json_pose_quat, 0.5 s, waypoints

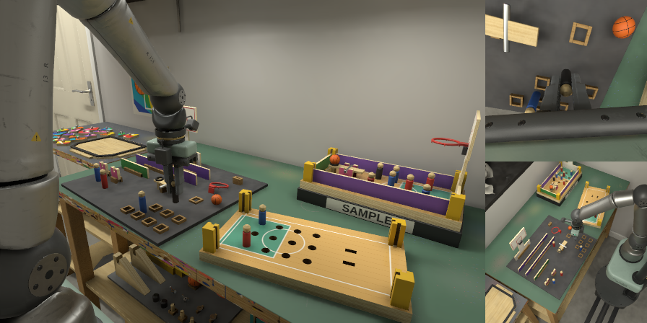R 401 129 915, 0 0 -100, 26 -97 0, 15. Base. Camera -36 -403 1221, 76 56 -33, 60 -80 1
{"arm": {"position": [0.401, 0.129, 0.915], "rotation": [0.000, 0.991, 0.132, 0.001], "gripper": 0.015}, "base": [0.000, 0.000, 0.000]}

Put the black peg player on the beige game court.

{"arm": {"position": [0.398, -0.050, 0.949], "rotation": [-0.001, 0.992, 0.123, -0.002], "gripper": 0.000}}
